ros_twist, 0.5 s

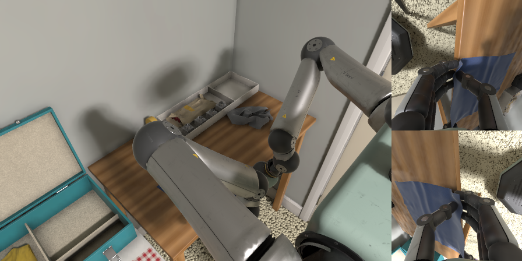R 412 -154 24, 43 1 -90, -90 -2 -43, 0, tips 0 -7 142, 23 4 145, 0 9 146, -23 5 145. L 404 59 23, 46 1 -89, 89 2 46, 0, tips 0 6 142, 23 -5 145, 0 -10 146, -23 -6 145. Base. Camera 96 406 886, 53 -49 -69, -70 -72 -3

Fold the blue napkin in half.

right_twist: {linear: {x: 0.005, y: 0.000, z: 0.063}, angular: {x: -0.02, y: 0.10, z: -0.01}}
right_gripper: {position: 0.000}
right_thumb: {thumb_x: 0.000, thumb_y: 0.000, thumb_z: 0.000}
right_index: {index_x: 0.000, index_y: 0.000, index_z: 0.000}
right_middle: {middle_x: 0.000, middle_y: 0.000, middle_z: 0.000}
right_ring: {ring_x: 0.000, ring_y: 0.000, ring_z: 0.000}
left_twist: {linear: {x: 0.004, y: 0.001, z: 0.064}, angular: {x: 0.00, y: 0.10, z: 0.00}}
left_gripper: {position: 0.000}
left_thumb: {thumb_x: 0.000, thumb_y: 0.000, thumb_z: 0.000}
left_index: {index_x: 0.000, index_y: 0.000, index_z: 0.000}
left_middle: {middle_x: 0.000, middle_y: 0.000, middle_z: 0.000}
left_ring: {ring_x: 0.000, ring_y: 0.000, ring_z: 0.000}
cmd_vel: {linear: {x: 0.000, y: 0.000}, angular: {z: 0.000}}
